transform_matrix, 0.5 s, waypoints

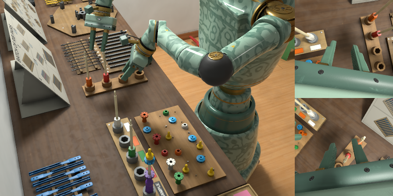R 578 -133 982, 35 42 -84, 77 -64 0, 36. L 521 17 946, 49 -23 -84, -41 -91 1, 36. Base. Camera 834 966 1706, -29 -69 -66, -92 39 0
right matrix: 0.536 0.770 0.348 0.578 0.644 -0.639 0.422 -0.133 0.547 -0.002 -0.837 0.982; gripper: 0.036
left matrix: 0.769 -0.411 0.490 0.521 -0.343 -0.912 -0.226 0.017 0.540 0.006 -0.842 0.946; gripper: 0.036
base: 0.000 0.000 0.000

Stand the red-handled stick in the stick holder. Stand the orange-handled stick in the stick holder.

right matrix: 0.472 0.824 0.312 0.611 0.691 -0.566 0.450 -0.175 0.548 0.003 -0.837 0.959
left matrix: 0.726 -0.500 0.472 0.526 -0.417 -0.866 -0.277 -0.100 0.547 0.005 -0.837 0.957
base: 0.000 0.000 0.001
